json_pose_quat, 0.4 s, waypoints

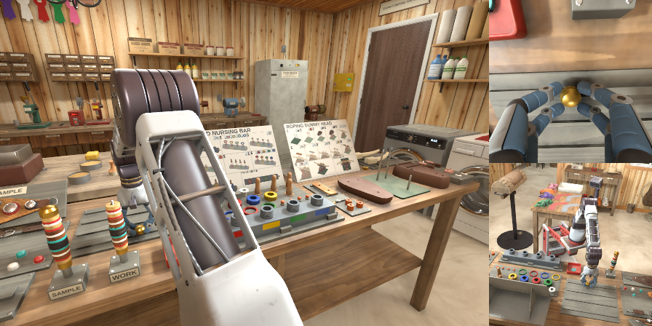R 915 -246 31, 0 0 -100, 56 83 0, 21, tips 19 -19 146, 18 18 145, -18 18 145, -18 -18 145. Base. Camera 291 112 468, 51 -80 -33, -84 -54 0
{"arm": {"position": [0.915, -0.246, 0.031], "rotation": [0.001, -0.293, -0.956, -0.001], "gripper": 0.021, "thumb": [0.019, -0.019, 0.146], "index": [0.018, 0.018, 0.145], "middle": [-0.018, 0.018, 0.145], "ring": [-0.018, -0.018, 0.145]}, "base": [0.000, 0.000, 0.000]}

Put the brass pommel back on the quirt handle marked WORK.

{"arm": {"position": [0.915, -0.245, 0.030], "gripper": 0.011, "thumb": [0.019, -0.012, 0.147], "index": [0.018, 0.014, 0.146], "middle": [-0.018, 0.014, 0.146], "ring": [-0.018, -0.013, 0.147]}}
